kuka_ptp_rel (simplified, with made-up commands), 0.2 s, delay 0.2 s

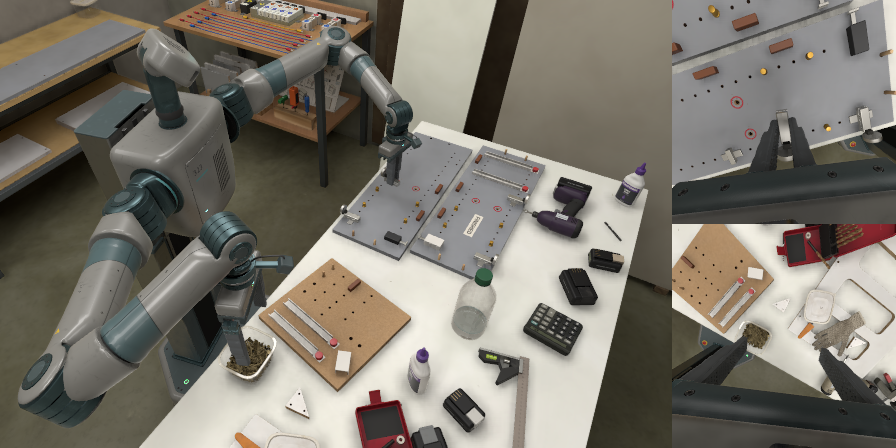R joints 103 71 -71 123 -68 114 -133, 424 -398 1165, 0 0 -100, 18 -98 0, 122. L joints 105 66 -120 109 91 -72 17, 534 433 904, 0 -1 -100, -40 -92 1, 18. Torso joints 713. Base. Camera 750 -828 1971, -23 67 -71, 95 30 -2

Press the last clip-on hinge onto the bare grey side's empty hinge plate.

R: PTP_REL {A1 0.08, A2 -0.08, A3 0.02, A4 -0.13, A5 0.06, A6 0.10, A7 0.00}
L: PTP_REL {A1 -0.01, A2 3.08, A3 -0.44, A4 -4.07, A5 0.27, A6 -0.06, A7 -4.59}
L: GRIP(0.0)
SET_torso({t1 -1.0})
